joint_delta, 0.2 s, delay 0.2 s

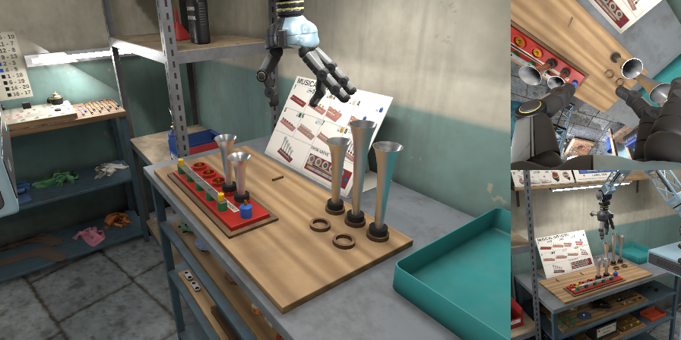R joints -21 36 -18 99 10 46 55, 741 80 310, 2 -5 -100, 56 -83 5, 73, tips 0 -50 176, 30 124 157, 0 47 178, -30 122 160. Torso joints 709. Base. Camera 210 -593 523, 48 77 -42, 84 -54 -4

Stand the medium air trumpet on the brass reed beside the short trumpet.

R614536585454453471203499t500500500i500500501m500500500r500503497 B500500500
